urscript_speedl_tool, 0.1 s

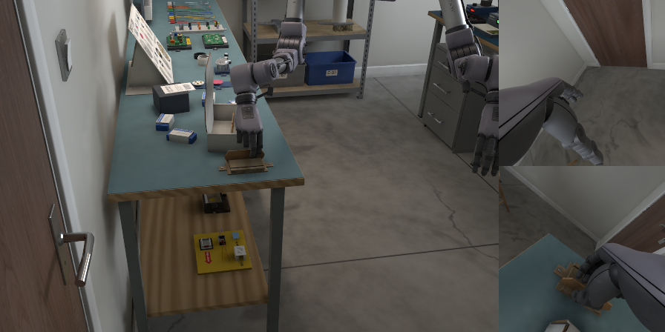R 17 727 1337, 0 100 1, 17 1 -99, 22, tips 15 28 124, 22 66 126, 5 65 125, -11 40 66, -27 37 60. L 583 625 1108, 0 100 0, 36 0 93, 96, tips 15 12 123, 26 -105 124, 5 -106 125, -16 -106 122, -40 -102 103. Base. Camera 771, 0 51 86, 100 0 0

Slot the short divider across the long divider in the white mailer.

speedl(in_tool([0.000, 0.000, 0.000, 0.00, 0.00, 0.00]), a=5) # right
rq_move(197) # right
set_thumb([0.000, 0.000, 0.000]) # right
set_index([0.000, 0.000, 0.000]) # right
set_middle([0.000, 0.000, 0.000]) # right
set_ring([0.000, 0.000, 0.000]) # right
set_little([0.000, 0.000, 0.000]) # right
speedl(in_tool([0.000, 0.000, 0.000, 0.00, 0.00, 0.00]), a=5) # left
rq_move(0) # left
set_thumb([0.000, 0.000, 0.000]) # left
set_index([0.000, 0.000, 0.000]) # left
set_middle([0.000, 0.000, 0.000]) # left
set_ring([0.000, 0.000, 0.000]) # left
set_little([0.000, 0.000, 0.000]) # left
set_base([0.000, 0.000, 0.00])
